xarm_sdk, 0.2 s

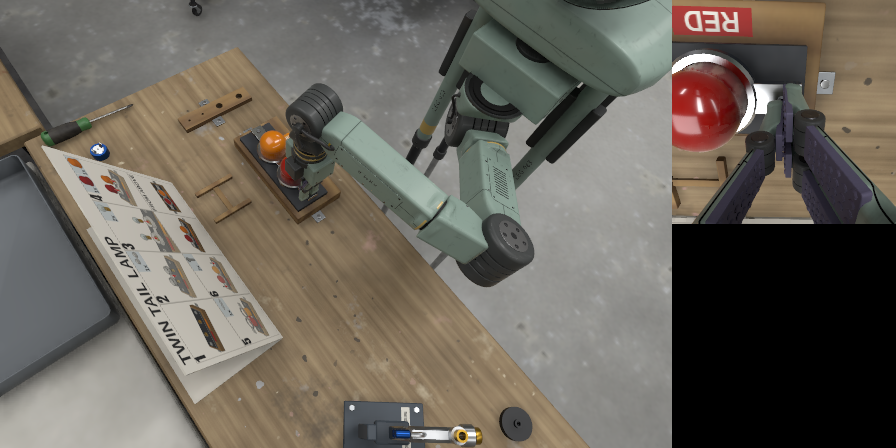R 591 -144 934, -1 0 -100, 8 100 0, 0. Camera 917 151 1714, -37 -23 -90, -71 69 11
arm.set_servo_cartesian([590.6, -144.4, 933.6, 179.9, -0.3, 175.4])
arm.set_gripper_position(0)

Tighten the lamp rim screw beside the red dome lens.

arm.set_servo_cartesian([590.0, -148.6, 932.6, 180.2, 0.1, 145.4])
